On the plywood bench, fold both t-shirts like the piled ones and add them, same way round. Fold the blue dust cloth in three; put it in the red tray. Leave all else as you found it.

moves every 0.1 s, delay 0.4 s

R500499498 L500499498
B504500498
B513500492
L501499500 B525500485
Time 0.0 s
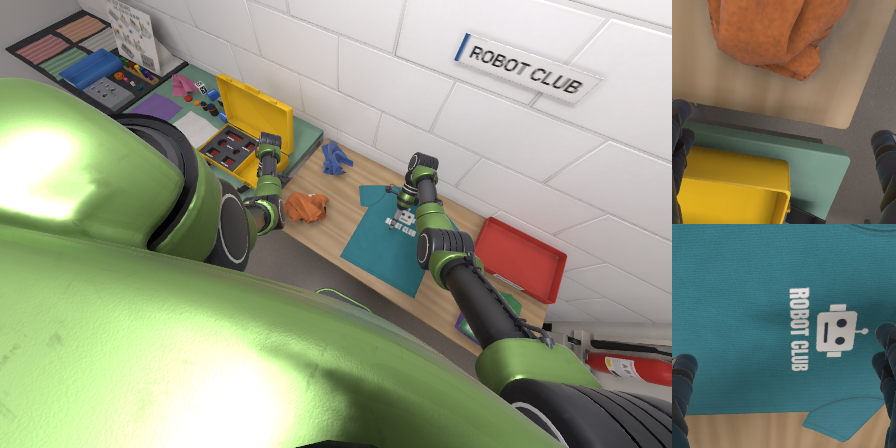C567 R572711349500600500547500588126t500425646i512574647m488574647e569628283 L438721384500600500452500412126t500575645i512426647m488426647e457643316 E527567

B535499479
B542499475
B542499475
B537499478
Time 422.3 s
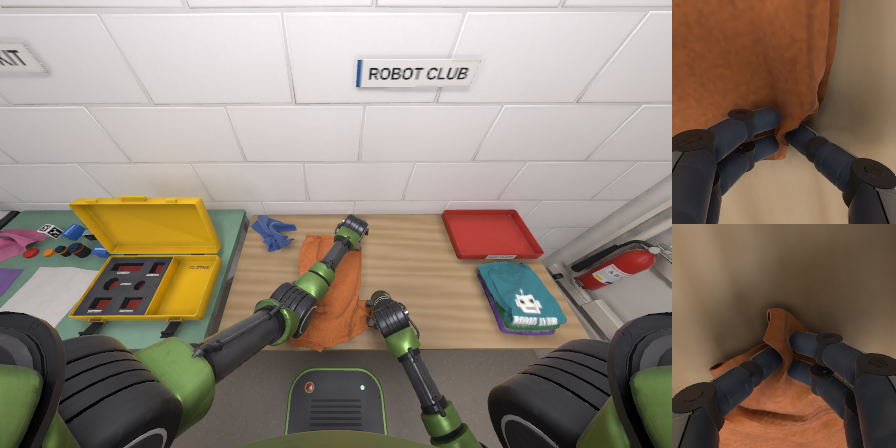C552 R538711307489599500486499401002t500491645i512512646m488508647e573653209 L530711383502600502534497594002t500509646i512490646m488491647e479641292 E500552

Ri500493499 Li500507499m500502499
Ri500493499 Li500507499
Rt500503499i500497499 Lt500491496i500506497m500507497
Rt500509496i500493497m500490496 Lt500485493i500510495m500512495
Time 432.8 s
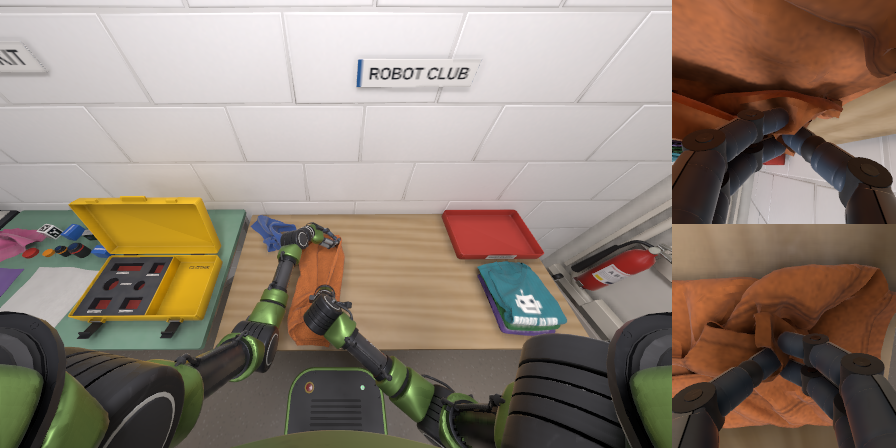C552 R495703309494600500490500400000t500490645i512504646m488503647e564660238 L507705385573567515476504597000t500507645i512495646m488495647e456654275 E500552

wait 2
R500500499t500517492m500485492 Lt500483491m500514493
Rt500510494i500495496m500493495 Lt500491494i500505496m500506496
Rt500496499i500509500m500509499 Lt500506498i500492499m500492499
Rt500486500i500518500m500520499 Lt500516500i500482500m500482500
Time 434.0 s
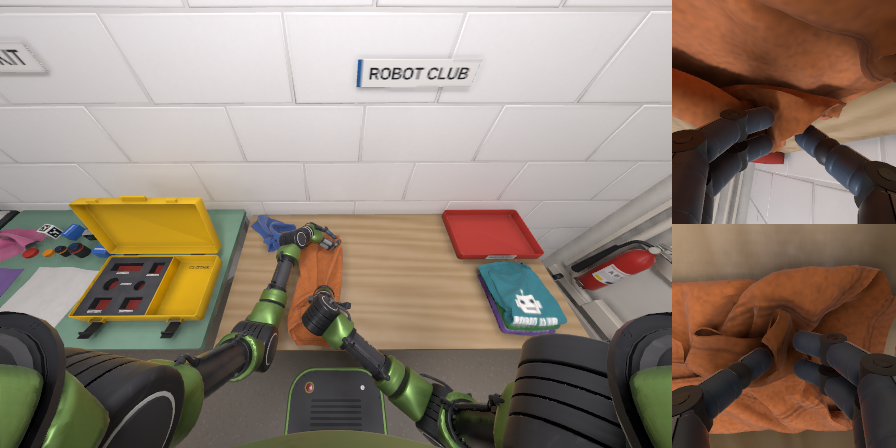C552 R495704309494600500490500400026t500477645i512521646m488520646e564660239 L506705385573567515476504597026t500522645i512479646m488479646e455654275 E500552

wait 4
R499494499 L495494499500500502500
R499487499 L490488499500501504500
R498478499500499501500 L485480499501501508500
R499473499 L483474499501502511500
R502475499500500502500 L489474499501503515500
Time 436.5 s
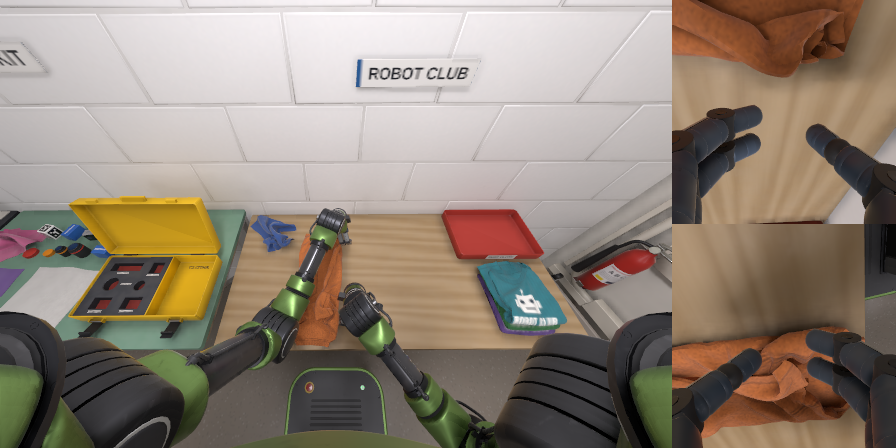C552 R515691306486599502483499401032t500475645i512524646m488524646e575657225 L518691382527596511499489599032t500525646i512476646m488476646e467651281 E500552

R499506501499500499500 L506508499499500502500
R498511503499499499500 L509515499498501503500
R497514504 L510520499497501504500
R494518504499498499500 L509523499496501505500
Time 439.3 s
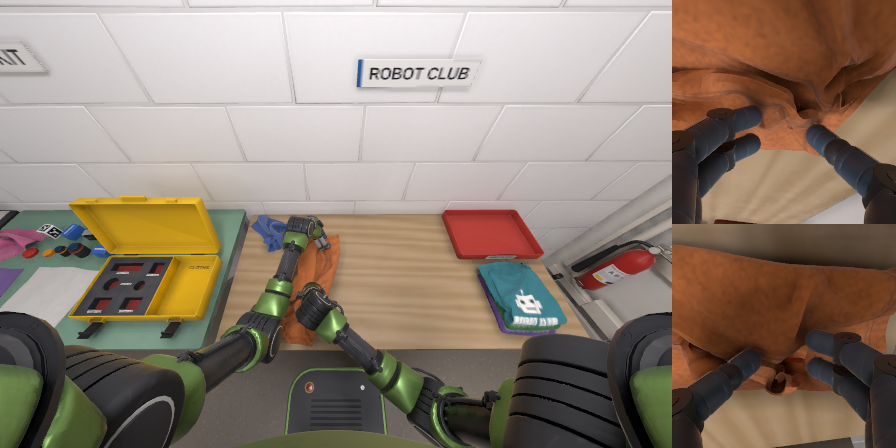C552 R479701312473596500489497401032t500475645i512524646m488524646e560660242 L495703384541591506482502598032t500525646i512476646m488476646e458653279 E500552

R500494499 L499495499
hold
hold
hold
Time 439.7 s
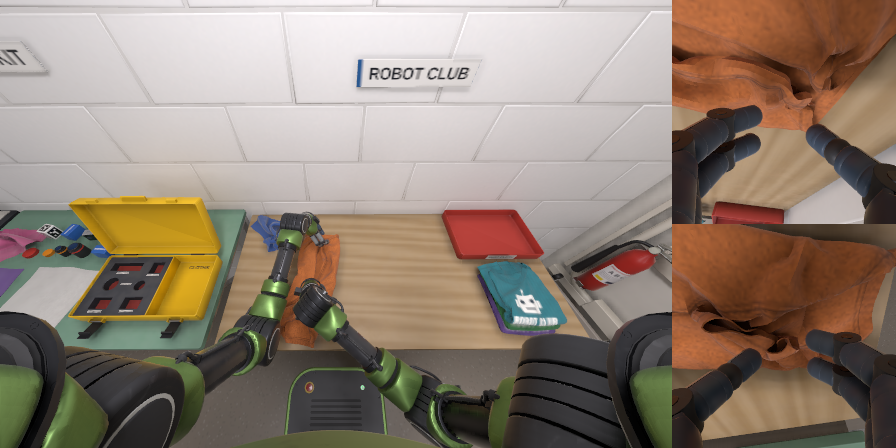C552 R479694312473596500489497401032t500475645i512524646m488524646e559660243 L494697385543590508480501598032t500525646i512476646m488476646e457653278 E500552

R508495502501500500500 L491494497500499501500
R517489506 L481489495500499502500
R530482511502501499500 L468483492501498504500
R538477516502502498500 L461479489501498505500
R544477520502502497500 L457477488501497506500
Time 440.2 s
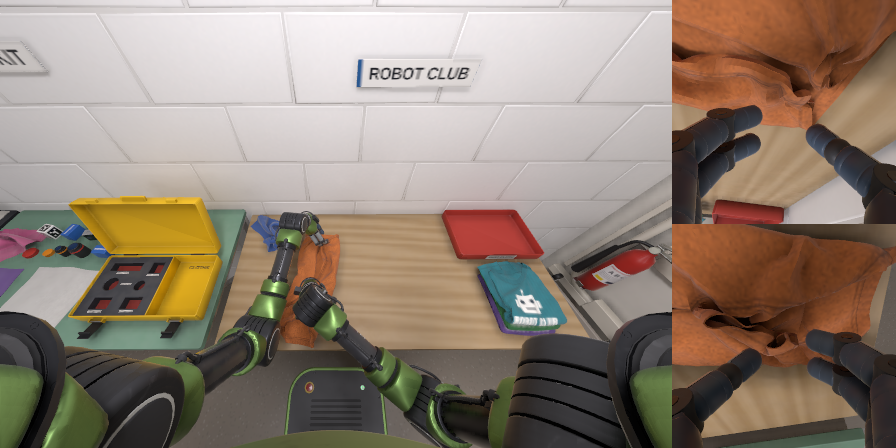C552 R479694312473596500489497401032t500475645i512524646m488524646e559660243 L493696384543590508480501598032t500525646i512476646m488476646e457653278 E500552

R546480524502502497500 L457479487500497506500
R547485528502503498500 L460483487499497506500
R547491531502504498500 L464487486499498505500
R546494534502504498500 L468490486499498505500
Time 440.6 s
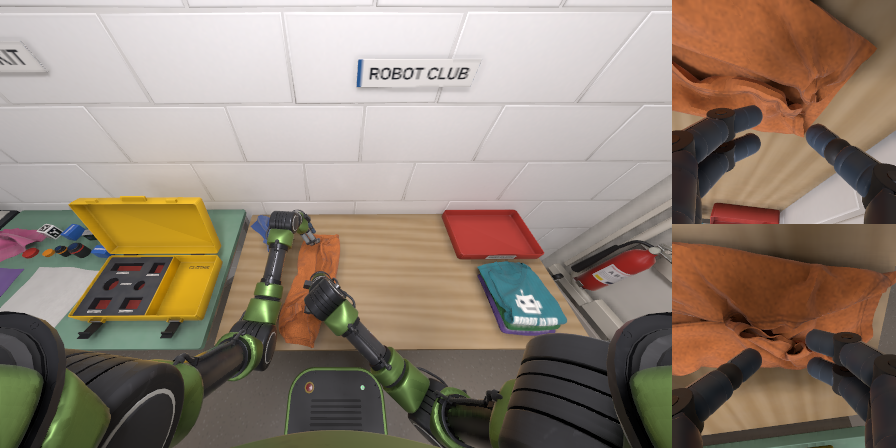C552 R488688315474596502488498401032t500475645i512524646m488524646e561660241 L483691382540591510478499598032t500525646i512476646m488476646e455654276 E500552

R543496536502504498500 L471492486499498505500
R541497539502505498500 L474493487499498504500
R539498541502505499500 L476494487499498504500
R538498543502506499500 L479495487499498504500
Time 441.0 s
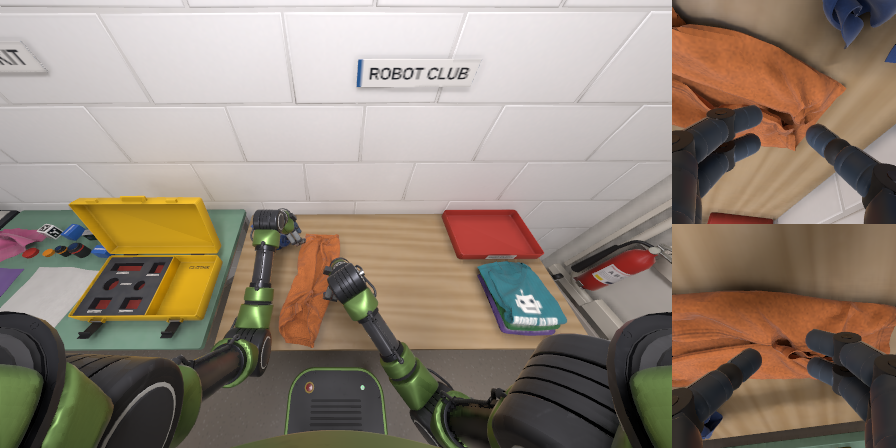C552 R504684325476597504485500401032t500475645i512524646m488524646e562660239 L470686378534594510475498597032t500525646i512476646m488476646e452655272 E500552

R536498544502506499500 L481495487
R534498546502506499500 L485496487499499503500
R531498546501506499500 L489497488500499502500
R526499539501505499500 L493498490500499502500
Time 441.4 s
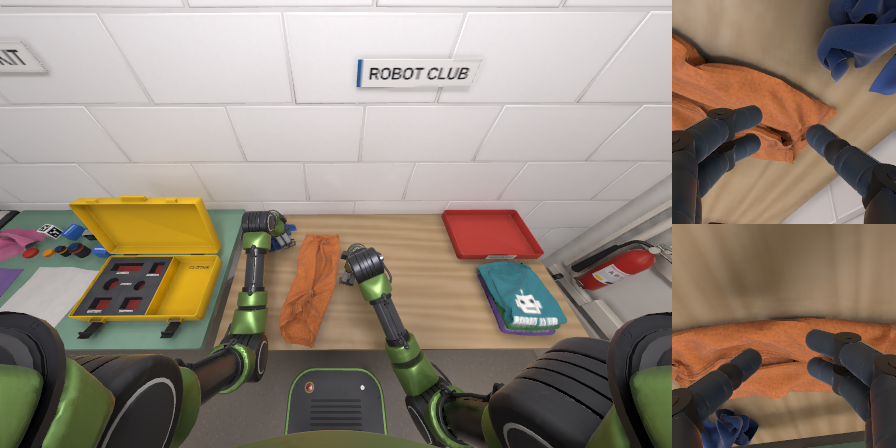C552 R519683340477597507479502402032t500475645i512524646m488524646e559660244 L460684374528595510472498596032t500525646i512476646m488476646e450657269 E500552

R519499530501504499500 L496499493
R511499517501503500500 L498499495500499501500
hold
R502499502
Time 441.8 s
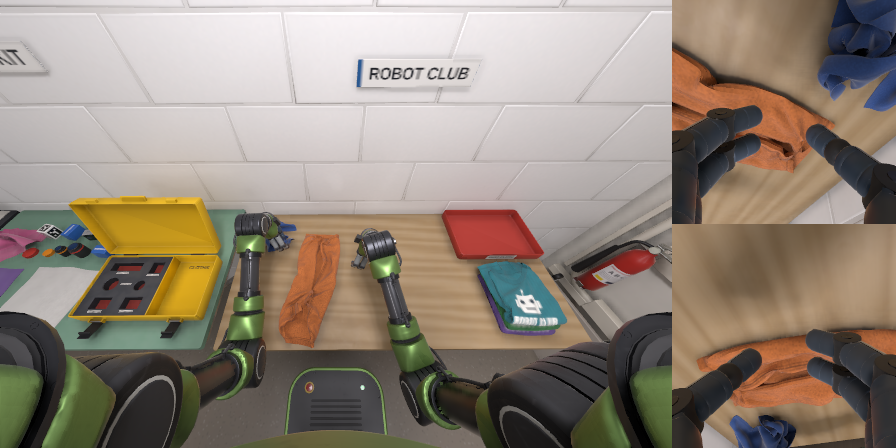C552 R529683353478597509473503404032t500475645i512524646m488524646e558659251 L456683371526596510471497596032t500525646i512476646m488476646e449657266 E500552

hold
hold
hold
R493501492500499500500t500496500i500504500m500504500 L498499499
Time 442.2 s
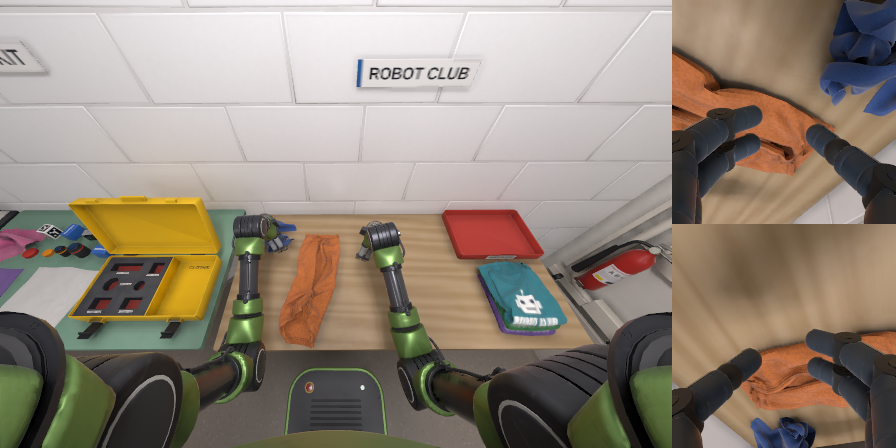C552 R532682359479597510470504405032t500475645i512524646m488524646e557659257 L455683369525596511470497595032t500525646i512476646m488476646e449658265 E500552

R484502483 L495498498
R472505472499497499500 L492498496500499500500
R465506464499497499500 L489497495
R460507459499496499500 L488497495499499500500
R459507457499496500500 L488497495
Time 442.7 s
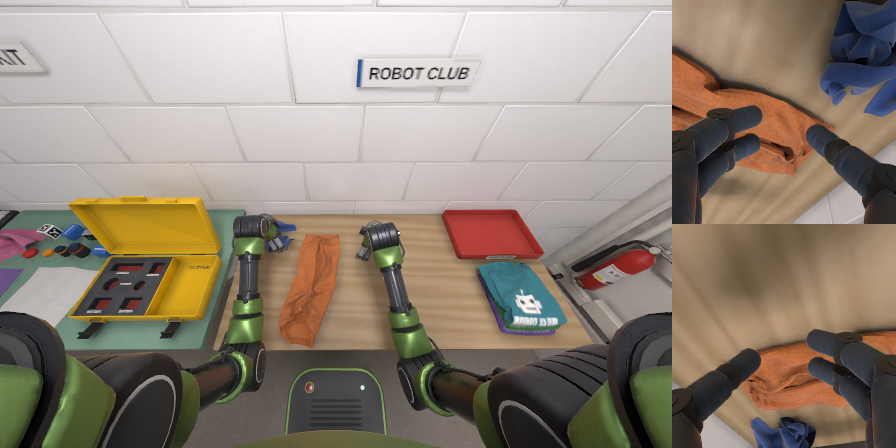C552 R532683358479597510470504405036t500473645i512526646m488526647e557659257 L455683369525596511470497595032t500525646i512476646m488476646e449658264 E500552

R458507458498496500500 L488497495499499500500
R458508458498496500500 L487497495
R458508458498496500500 L487497495500499500500
R458508457498496500500 L487497495500498500500
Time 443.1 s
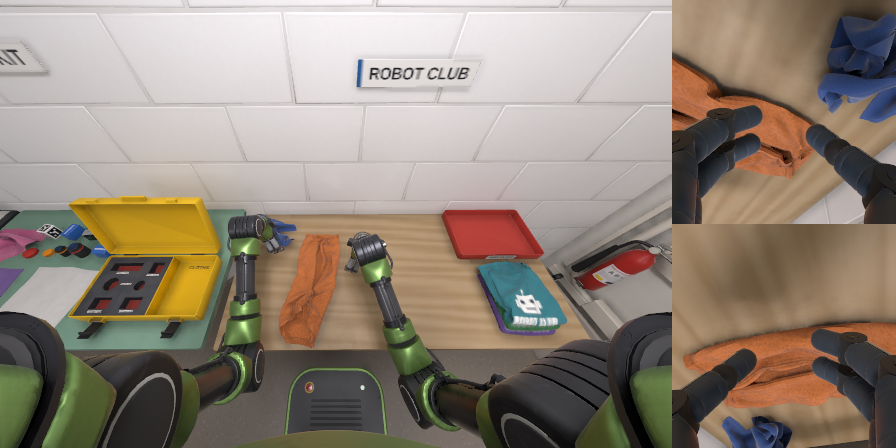C552 R520685347480598509474504404040t500471645i512528646m488528647e557659251 L451682368525596510470498595032t500525646i512476646m488476646e449658264 E500552

R458507457498496500500 L488497495
R458507457498495500500 L488497495
R458507457498495500500 L488497495500499500500
R459507459 L488497495
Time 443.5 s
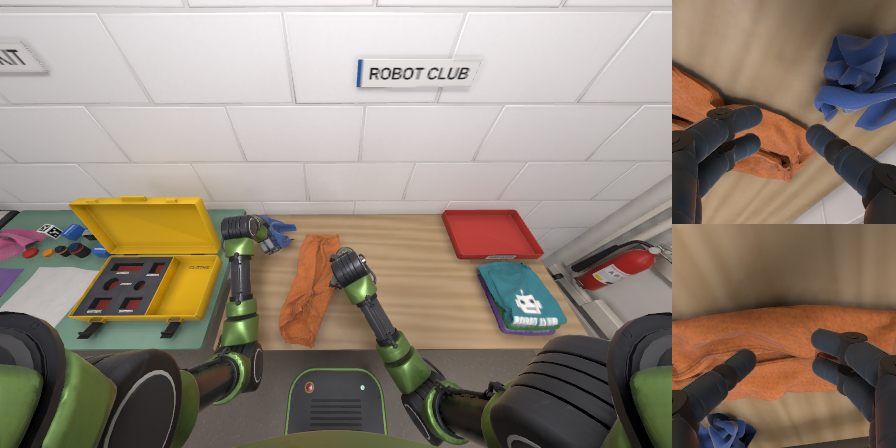C552 R506687334480598506478502402040t500471645i512528646m488528647e558660245 L447681367525596510469498595032t500525646i512476646m488476646e448658264 E500552

R465506465499497501500 L490497495499499500500
R473504473499497501500 L492498496
R485503483
R493501492
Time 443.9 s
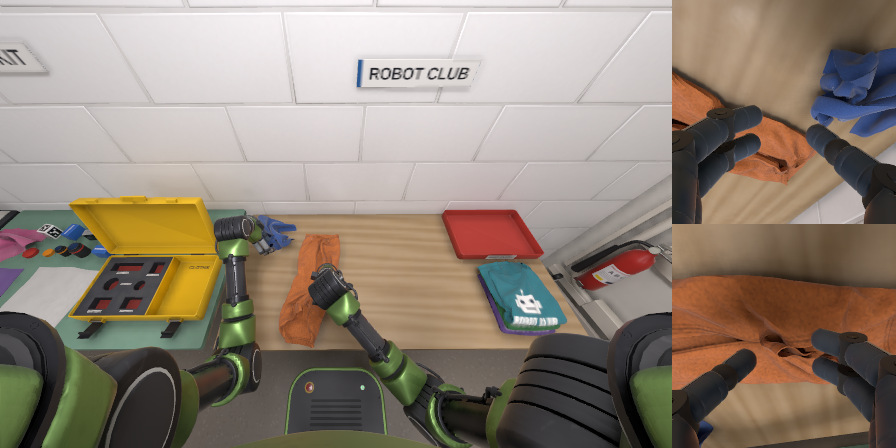C552 R490690319480598503484500401040t500471645i512528646m488528647e559660243 L442680366525596510467498594032t500525646i512476646m488476646e447658263 E500552

L500499499
hold
hold
hold
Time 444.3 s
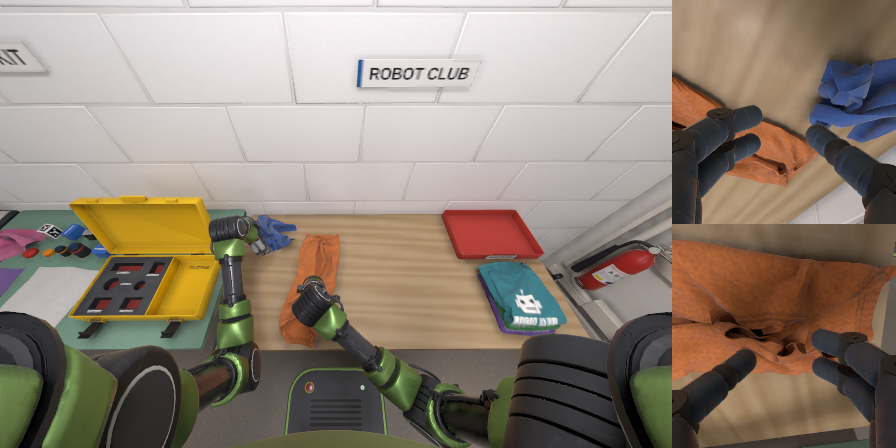C552 R483692312480598502486500401040t500471645i512528646m488528647e558660243 L440680365525596510466499594032t500525646i512476646m488476646e447658264 E500552

hold
hold
R502499499
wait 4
R500500500501497499500
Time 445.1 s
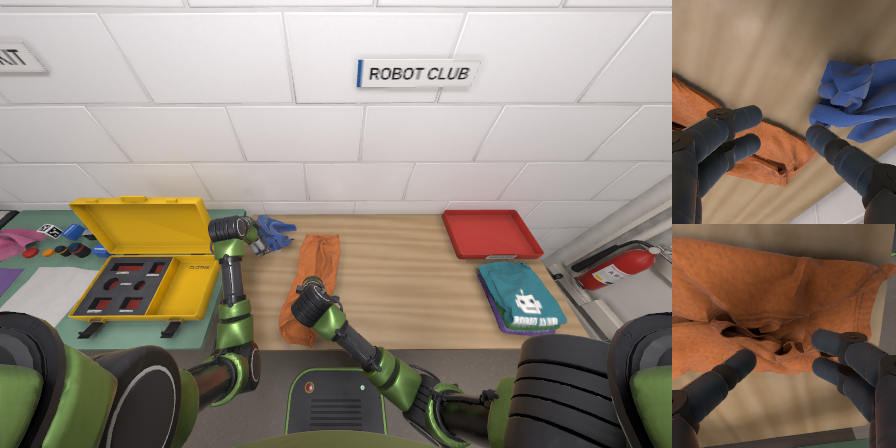C552 R483692312479598502486499401040t500471645i512528646m488528647e558660243 L440680365525596510466499594032t500525646i512476646m488476646e447658264 E500552

R498500501501493499500
R497500503502487499500
R495500505503483499500
R495501506503480498500
R495502506504479498500
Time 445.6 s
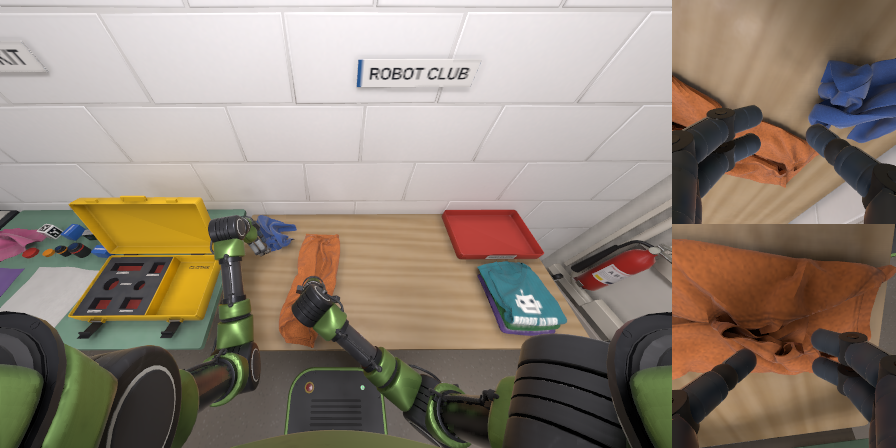C552 R483692312480598502488500401040t500471645i512528646m488528647e558660243 L440680365525596510466499594032t500525646i512476646m488476646e447658264 E500552

R495503506503479497500
R495504506503479497500
R495505506503480497500
R495507505503480497500
